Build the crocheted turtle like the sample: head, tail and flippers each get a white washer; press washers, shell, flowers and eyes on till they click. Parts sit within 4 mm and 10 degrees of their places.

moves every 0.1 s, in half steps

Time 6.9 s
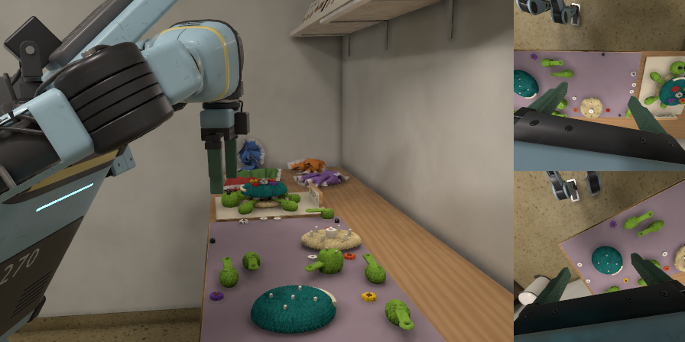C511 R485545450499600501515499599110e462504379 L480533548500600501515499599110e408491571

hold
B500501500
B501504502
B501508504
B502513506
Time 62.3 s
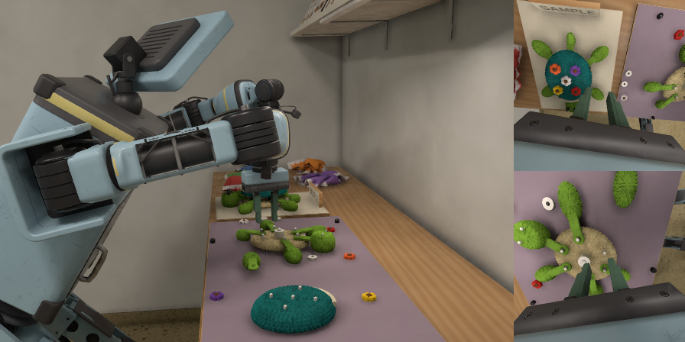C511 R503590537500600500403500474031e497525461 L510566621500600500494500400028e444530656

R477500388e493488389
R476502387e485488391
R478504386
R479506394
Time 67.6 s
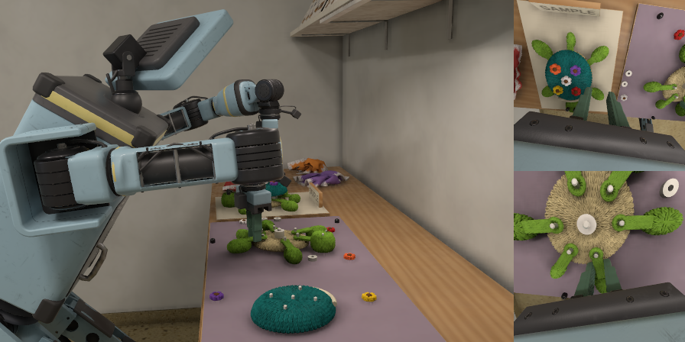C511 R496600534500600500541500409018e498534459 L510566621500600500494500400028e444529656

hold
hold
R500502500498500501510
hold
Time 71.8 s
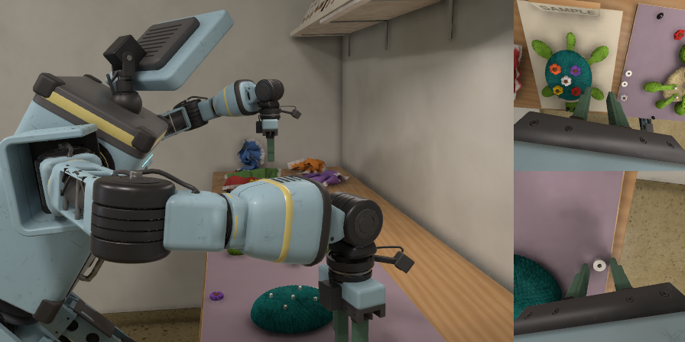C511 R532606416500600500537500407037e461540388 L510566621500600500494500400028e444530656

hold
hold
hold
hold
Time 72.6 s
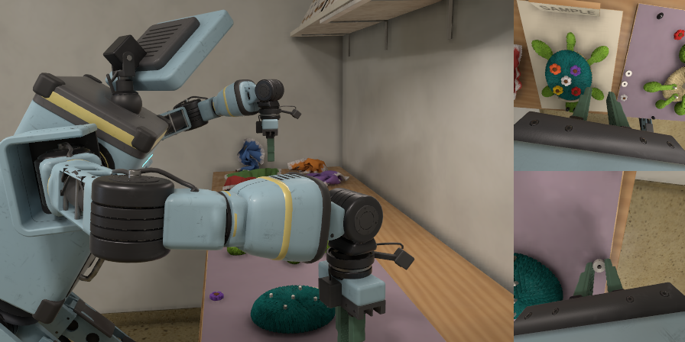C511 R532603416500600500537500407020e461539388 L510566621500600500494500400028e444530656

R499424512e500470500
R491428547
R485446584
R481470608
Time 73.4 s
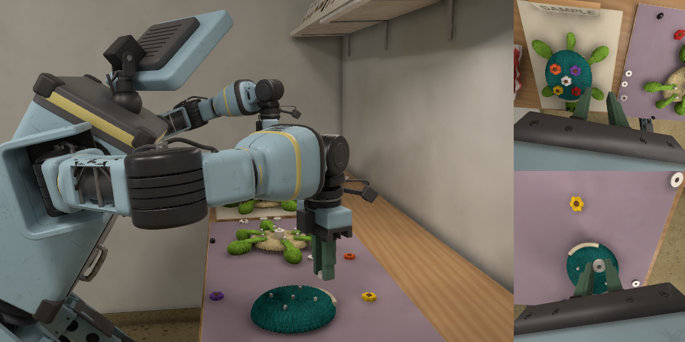C511 R526587451500600500537499407020e472532397 L510565621500600500494500400028e444530656

R480500620e551488557
R480502618e552492563
R480500618e552492570
R480500618e550492576
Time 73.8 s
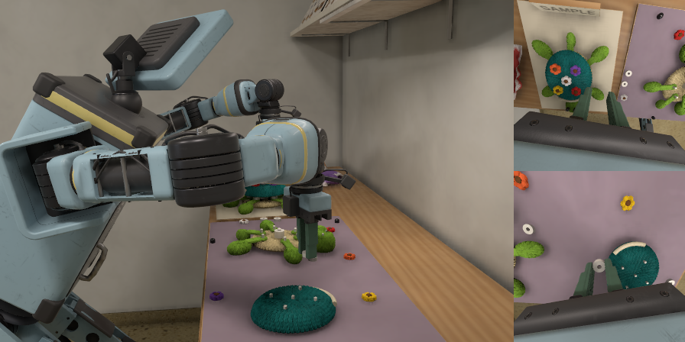C511 R522587477500600499537499407020e483530411 L510565621500600500494500400028e444529656

R480500618e546494582
R480500618502502499500e543494588
R480502618e538492597
R480500618
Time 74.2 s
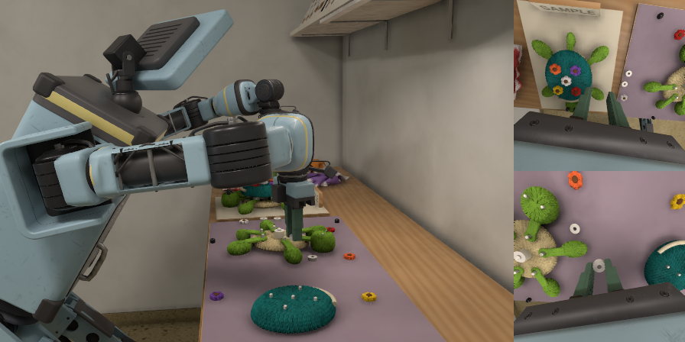C511 R518587503500600500536500407020e493528431 L510566621500600500494500400028e444530656

R480502616
R482506606
R485512589
R490516559
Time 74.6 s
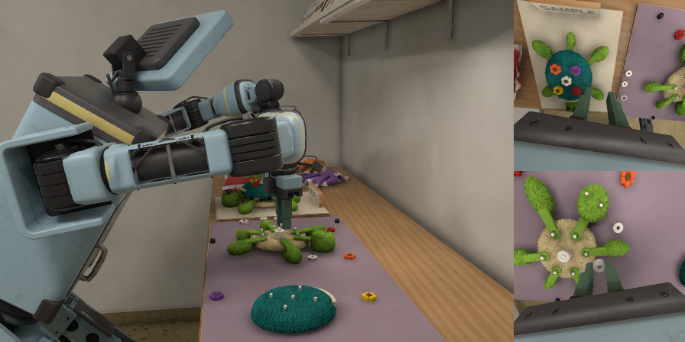C511 R514589525500600499536500407020e497529451 L510566621500600500494500400028e444530656

R494516532
R497512513
hold
R500500500
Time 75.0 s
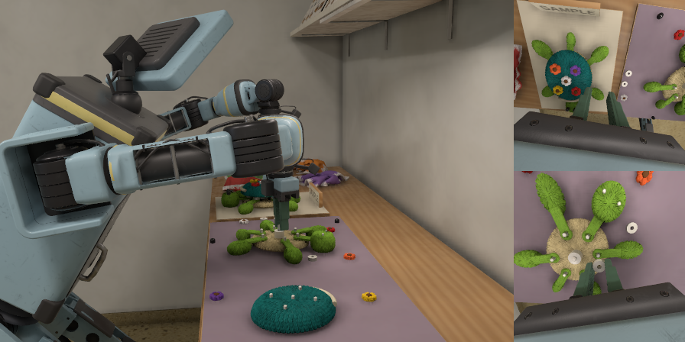C511 R513591530500600500536500407020e498530455 L510566621500600500494500400028e444530656

hold
R501500502
R505508502
R511518503
R509524504
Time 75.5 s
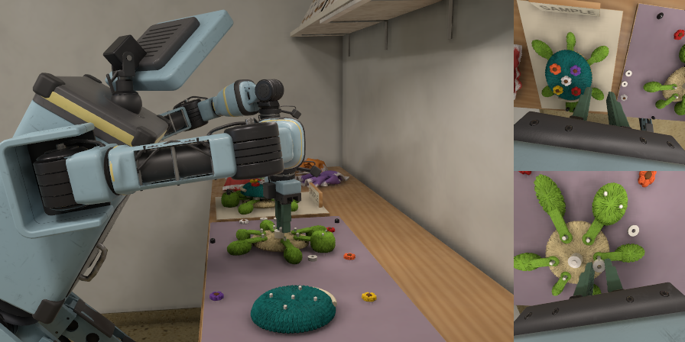C511 R514594530500600500536500407020e498531456 L510566621500600500494500400028e444530656

R505524502
R502522499
R500518500
R500516500
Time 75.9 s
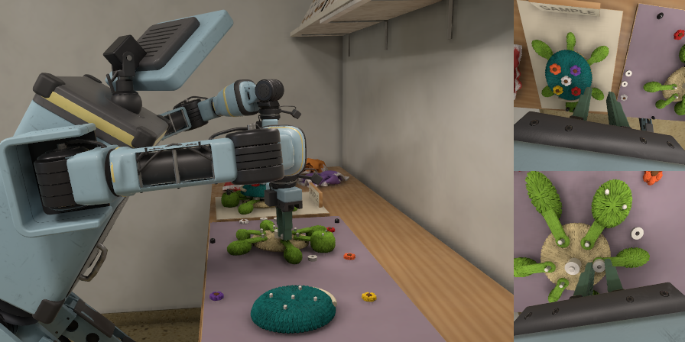C511 R515598530500600500536500407020e498534456 L510566621500600500494500400028e444530656

R500516500
R500516500
R500520500
R500520500
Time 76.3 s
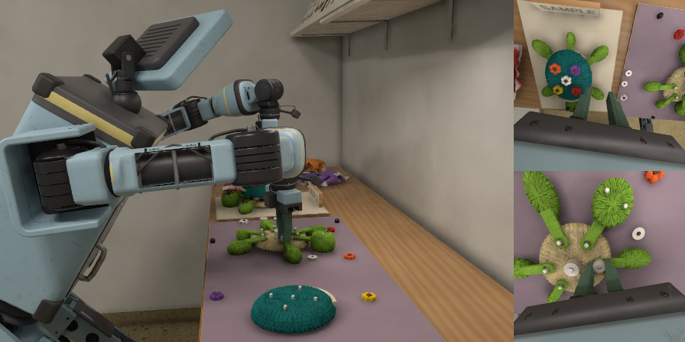C511 R515599530501600500536500407020e498535456 L510565621500600500494500400028e444530656

R500518500
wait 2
R500506500
R500494500500500500500
R500492500
hold
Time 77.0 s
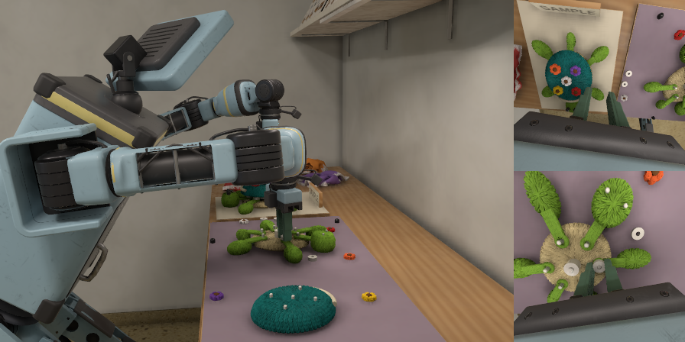C511 R515598530501600500536499407020e498534456 L510566621500600500494500400028e444530656

hold
hold
R501500502
R500502500
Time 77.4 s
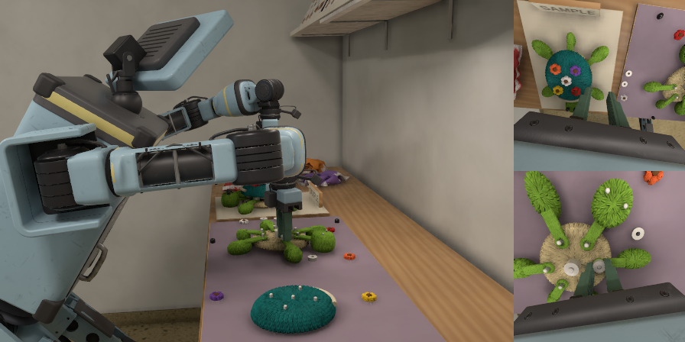C511 R515599530501600500536499407020e498534456 L510566621500600500494500400028e444530656

R500502500
R500502500500500500510
hold
hold
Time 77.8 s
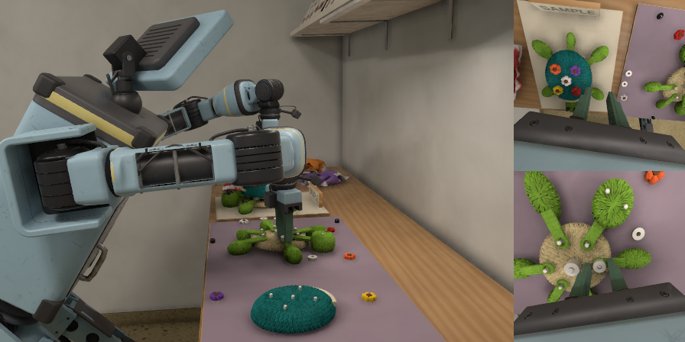C511 R515599530501600500536500407030e498535456 L510566621500600500494500400028e444530656

hold
R500498500
R500488500
R504476495500500500503e498480496
R527476473
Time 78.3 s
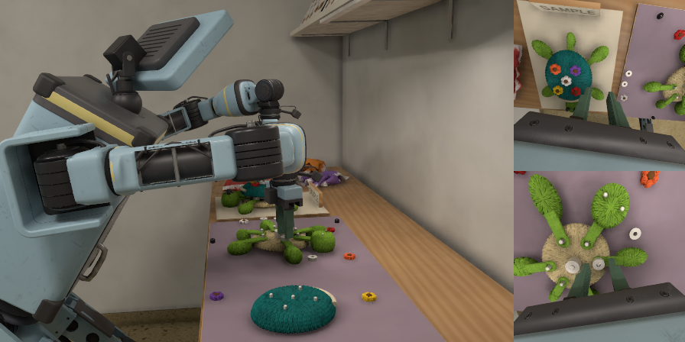C511 R516595529501600500536499407033e498533456 L510566621500600500494500400028e444530656

R550486448500500500503
R561500435501500502500
R562510437
R543518458
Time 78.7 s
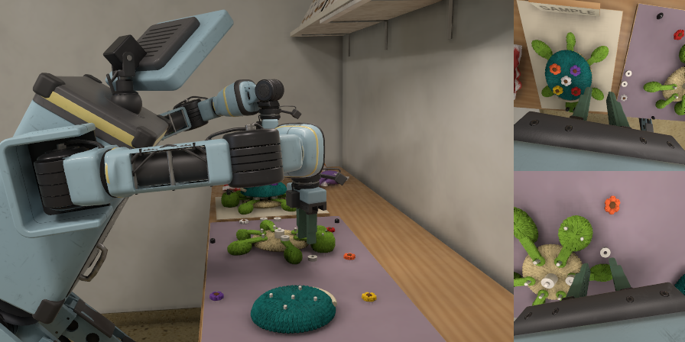C511 R528596516500600500536500407036e498533447 L510566621500600500494500400028e444530656

R520522478
R507514492
hold
hold
hold
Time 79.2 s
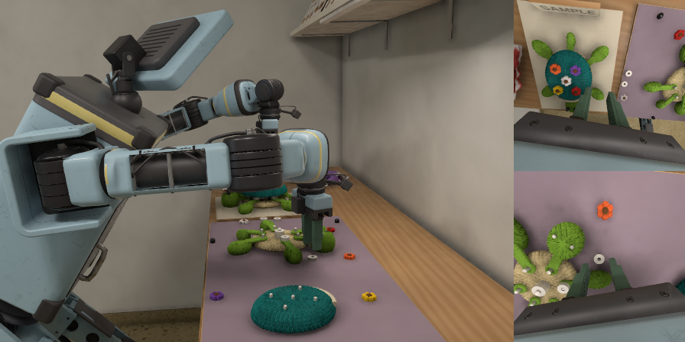C511 R530598515500600500536500407036e497535446 L510566621500600500494500400028e444530656

R498510501
R498520501
R498528501
R501532502
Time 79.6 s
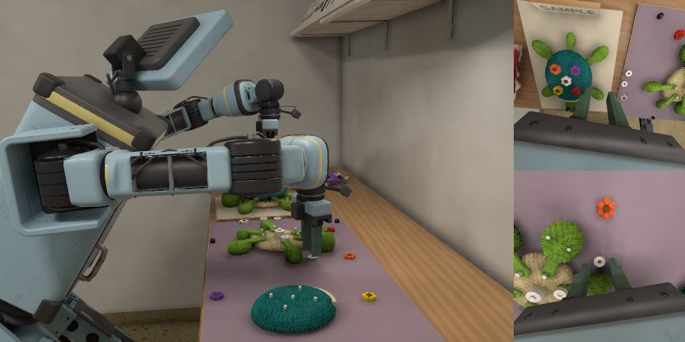C511 R530603515500600500536500407036e498537446 L510566621500600500494500400028e444530656

R501526502
R500516500
hold
hold
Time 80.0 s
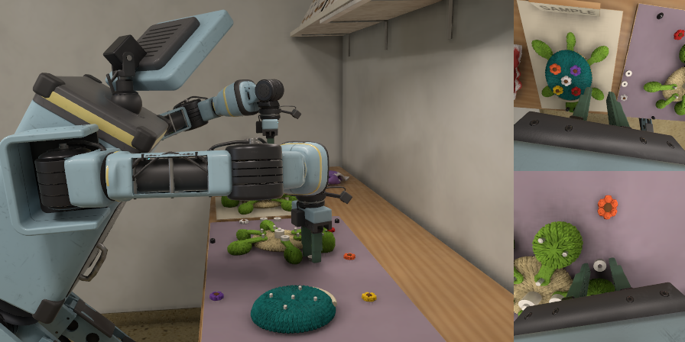C511 R530606515500600500536500407036e498539447 L510566621500600500494500400028e444530656

R500500500500500500464
hold
hold
hold
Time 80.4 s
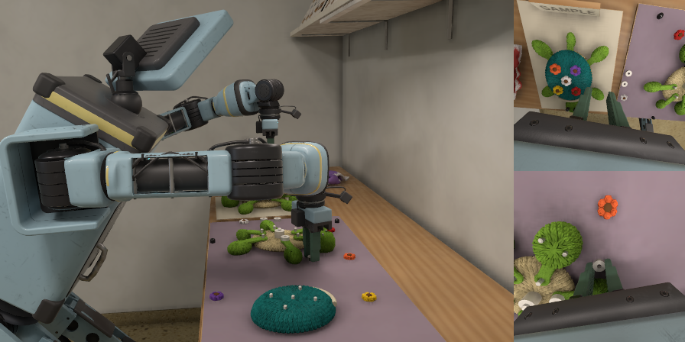C511 R530606515500600500536500407020e498539446 L510566621500600500494500400028e444530656

hold
R500490500
R500476500
R500450500
R497434508500496500500
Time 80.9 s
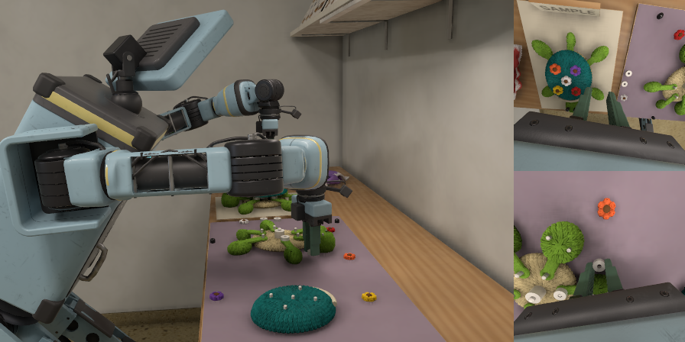C511 R530600515500600500536500407020e498536446 L510566621500600500494500400028e444530656

R484436539498484501500
R471454571498474501500
R469476583500472500500e502480571
R471494575500474500500e500494561
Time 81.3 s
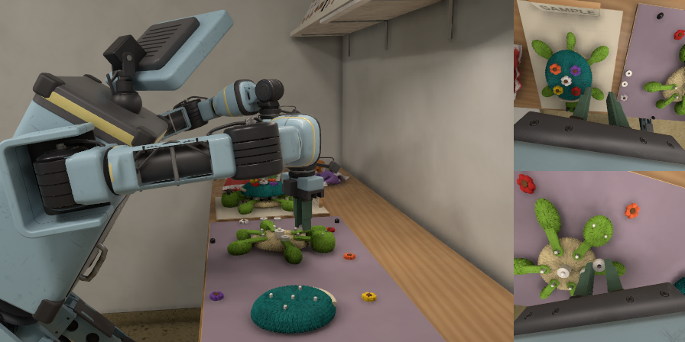C511 R525590528500600500551500414020e498530456 L510566621500600500494500400028e444530656

R479504551500480500500e499504543
R487508531500488500500
R496504513
hold
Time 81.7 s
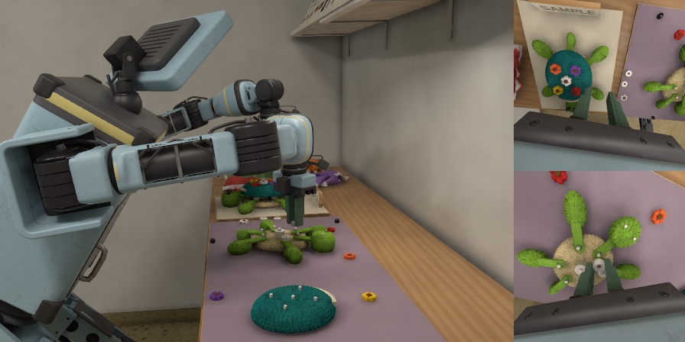C511 R522591535500600499559500419020e498531463 L510565621500600500494500400028e444530656

R500500500
hold
R501502502
R505510504
R507518505500498500500
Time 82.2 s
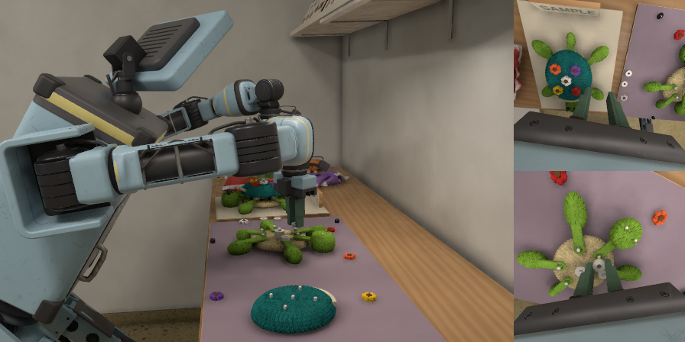C511 R522592536500600500559500420020e498532464 L510566621500600500494500400028e444530656

R507524505
R505524502
R503522501
R500518500
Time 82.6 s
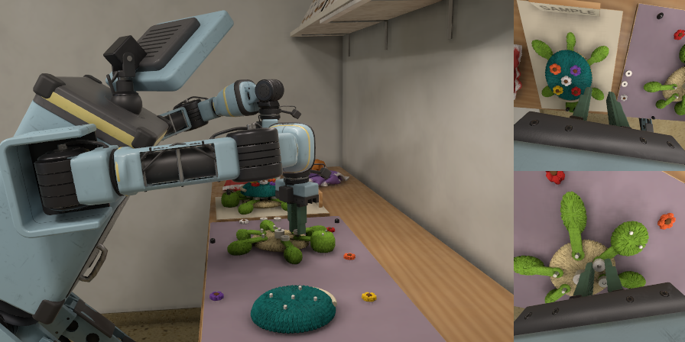C511 R523597536500600499560500420020e498535465 L510566621500600500494500400028e444530656

R500516500
R500516500
R500518500
R500522500
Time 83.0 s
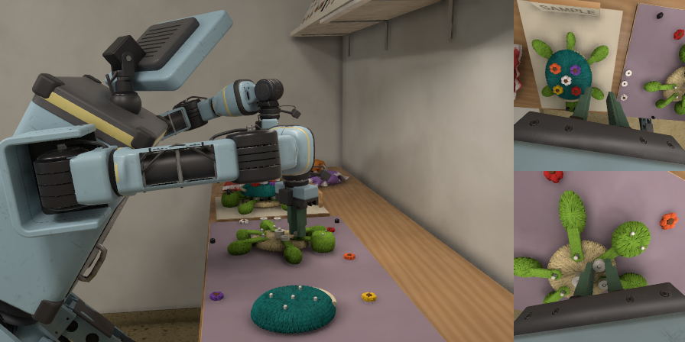C511 R523599536501600500560499420020e498536465 L510565621500600500494500400028e444530656

R500522500
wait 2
R498510501
R498502501501500502510
R498500501501500502506
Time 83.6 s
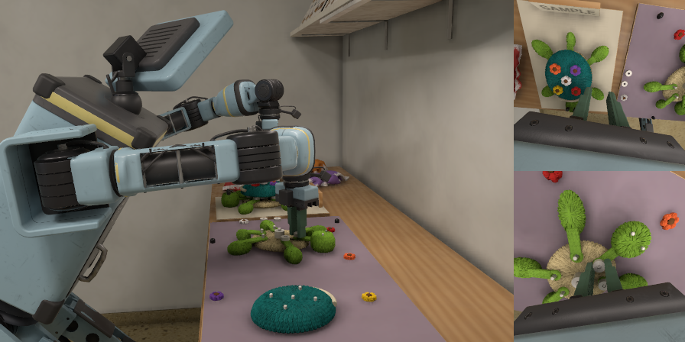C511 R523599536500600500560500420023e498536465 L510566621500600500494500400028e444530656

hold
hold
R500498500
R500488500
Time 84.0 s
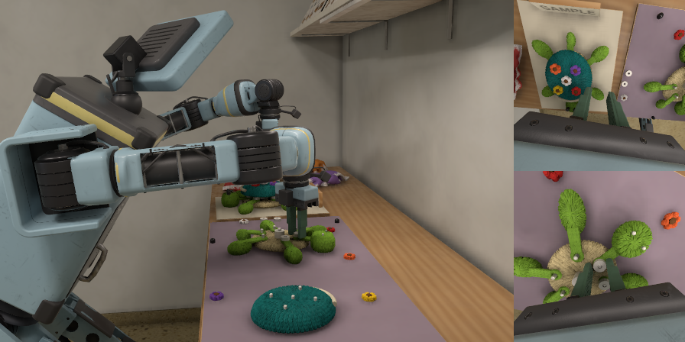C511 R523599537500600500560500420026e498536465 L510565621500600500494500400028e444530656

R500480500500500500486
R502484499
hold
hold
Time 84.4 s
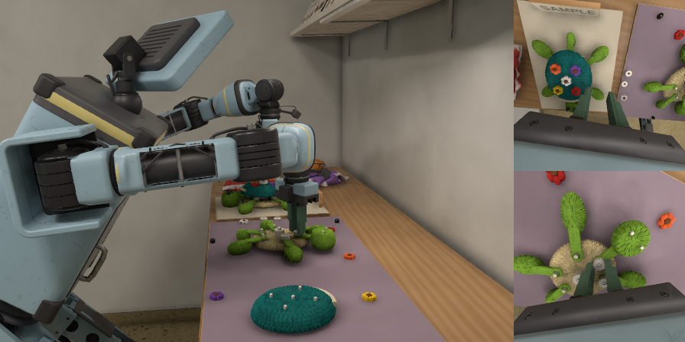C511 R523596536500600500560500420020e498535465 L510566621500600500494500400028e444530656

R500500500
R500508500
R498516501
R498520501
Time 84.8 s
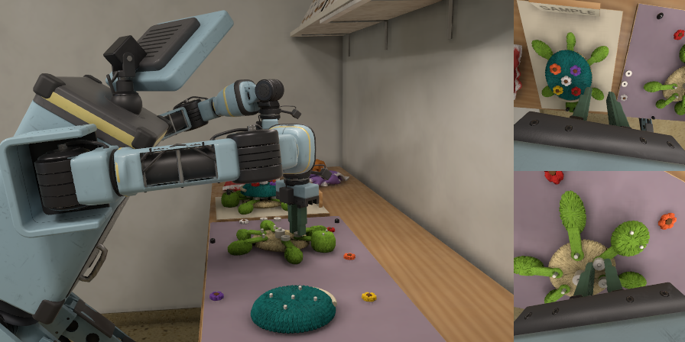C511 R523598536500600500560500420020e498535465 L510565621500600500494500400028e444530656

R498524501
hold
hold
R498518501
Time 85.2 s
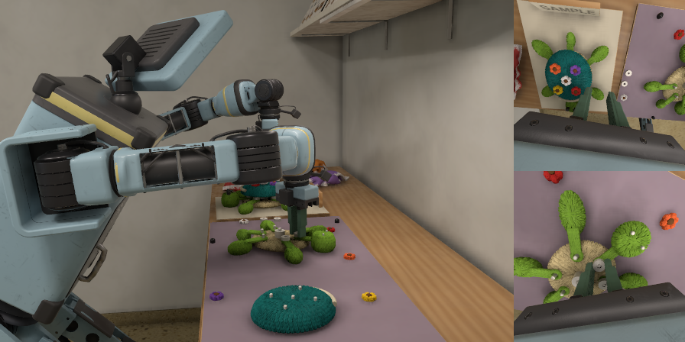C511 R523599536501600500559500420020e498536465 L510565621500600500494500400028e444530656

hold
R498514501
R498500501
R498488501
R498484501
